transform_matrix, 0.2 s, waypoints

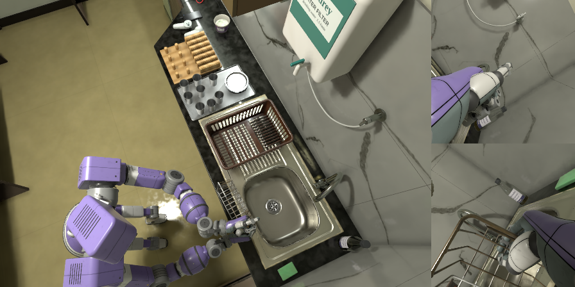R 685 -44 947, 52 86 1, 86 -52 -3, 0, tips 13 44 121, 21 60 124, 4 52 124, -13 64 120. L 687 -121 1179, 73 -68 7, -68 -74 -4, 0, tips 65 -95 80, 22 -40 59, 5 -38 54, -12 -36 48. Base. Camera 537 -127 2293, 1 35 -94, 100 -9 -2
right matrix: 0.016 0.856 0.516 0.685 -0.025 -0.515 0.857 -0.044 1.000 -0.026 0.013 0.947; gripper: 0.000; thumb: 0.013 0.044 0.121; index: 0.021 0.060 0.124; middle: 0.004 0.052 0.124; ring: -0.013 0.064 0.120
left matrix: -0.080 -0.675 0.733 0.687 0.016 -0.736 -0.676 -0.121 0.997 -0.042 0.070 1.179; gripper: 0.000; thumb: 0.065 -0.095 0.080; index: 0.022 -0.040 0.059; middle: 0.005 -0.038 0.054; ring: -0.012 -0.036 0.048
base: 0.000 0.000 0.000

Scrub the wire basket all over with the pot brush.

right matrix: -0.005 0.862 0.508 0.686 -0.036 -0.507 0.861 -0.041 0.999 -0.014 0.034 0.946; thumb: 0.015 0.056 0.116; index: 0.020 0.046 0.118; middle: 0.005 0.035 0.114; ring: -0.011 0.058 0.118
left matrix: -0.079 -0.676 0.732 0.686 0.016 -0.735 -0.677 -0.121 0.997 -0.042 0.069 1.179; thumb: 0.064 -0.096 0.080; index: 0.022 -0.043 0.057; middle: 0.005 -0.042 0.053; ring: -0.012 -0.038 0.047
